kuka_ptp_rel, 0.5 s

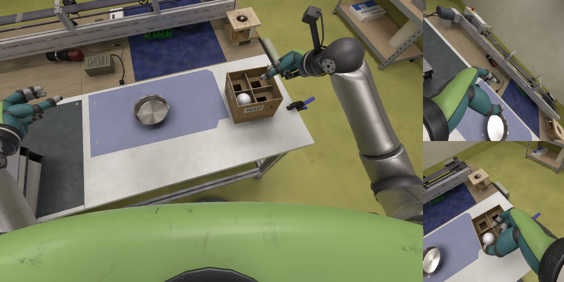R joints 20 37 -17 120 39 -82 86, 529 -188 274, 14 67 -72, 80 -51 -31, 34, tips 15 13 125, 15 79 125, 6 44 73, -10 40 65, -21 39 59. L joints -20 15 39 134 39 -57 76, 427 424 313, 80 -48 -36, -45 -88 17, 58, tips 15 -11 124, 24 -84 125, 6 -86 125, -10 -40 65, -21 -39 59. Camera 108 -2 726, 39 -1 -92, -3 -100 0

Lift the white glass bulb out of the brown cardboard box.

R: PTP_REL {A1 9.66, A2 -6.43, A3 -16.10, A4 -8.02, A5 -12.90, A6 -8.13, A7 -3.91}
R: GRIP(40.9)
L: GRIP(61.3)
L: SET_thumb({thumb_x 0.0, thumb_y 0.2, thumb_z 0.1})
L: SET_index({index_x 0.0, index_y -0.1, index_z 0.0})
L: SET_middle({middle_x 0.0, middle_y 0.9, middle_z 0.0})
L: SET_ring({ring_x 0.0, ring_y 0.3, ring_z 0.0})
L: SET_little({little_x -0.1, little_y -1.2, little_z -1.3})
